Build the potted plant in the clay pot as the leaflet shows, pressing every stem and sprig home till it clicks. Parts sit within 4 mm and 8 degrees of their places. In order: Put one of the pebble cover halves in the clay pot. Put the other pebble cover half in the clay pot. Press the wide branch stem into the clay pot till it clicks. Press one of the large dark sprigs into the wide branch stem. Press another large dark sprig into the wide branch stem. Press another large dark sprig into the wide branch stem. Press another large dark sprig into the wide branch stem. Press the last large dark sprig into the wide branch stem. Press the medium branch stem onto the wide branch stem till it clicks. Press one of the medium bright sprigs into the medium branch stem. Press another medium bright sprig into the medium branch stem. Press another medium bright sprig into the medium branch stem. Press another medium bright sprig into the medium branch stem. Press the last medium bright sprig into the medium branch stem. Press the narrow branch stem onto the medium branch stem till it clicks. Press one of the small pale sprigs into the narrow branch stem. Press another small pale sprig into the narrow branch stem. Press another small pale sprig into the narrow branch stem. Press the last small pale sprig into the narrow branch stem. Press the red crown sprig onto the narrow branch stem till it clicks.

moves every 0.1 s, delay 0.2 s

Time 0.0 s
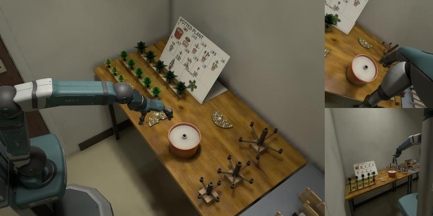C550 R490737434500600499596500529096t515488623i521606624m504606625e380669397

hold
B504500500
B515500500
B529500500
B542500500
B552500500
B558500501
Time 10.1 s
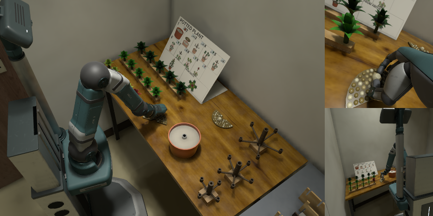C550 R491801489489595528593500538007t518530607i520561608m506545563e442674432

R500502499510509502500
R500503499
R500503499501501501500t500504498i500493497
Rt500500501i500499500
Rt500498500i500502500
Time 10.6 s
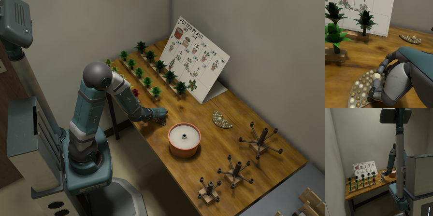C550 R491801489491589545598499520007t517531607i520561608m506545563e444675433

Rt500495502i500504500
Rt499490501i499512500m500499503
Rt499490501i498511499m500500506
Rt500496499i498506499m500500506
Rt500500498i498501499m500500506
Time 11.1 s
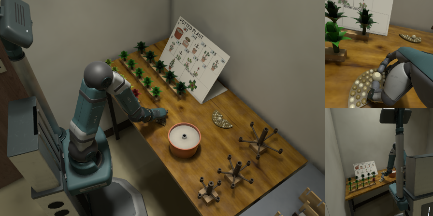C550 R491802489491589545598500520015t517525608i520566608m506544564e444676433

R501498500498498499500m500499505
R501495501495494497500t500501499i499499500m500499504
R500493501493491496500
R499494501491489495500
R500494502490487495500
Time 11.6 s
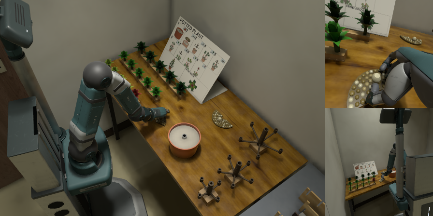C550 R491801489491590542597499524021t517521606i517572607m506543573e443675432

R500495502489487495500
R500496501490487495500
R500496501490487495500
R500496501490486495500
R500496502490486495500
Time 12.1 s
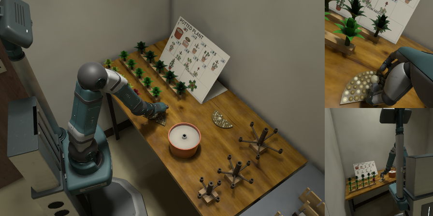C550 R491799489492597523589496546021t517522606i517572607m506543574e440673430

R500496501491486495500
R500496500491486495500
R500496500493489497500
hold
R500499500499499500500
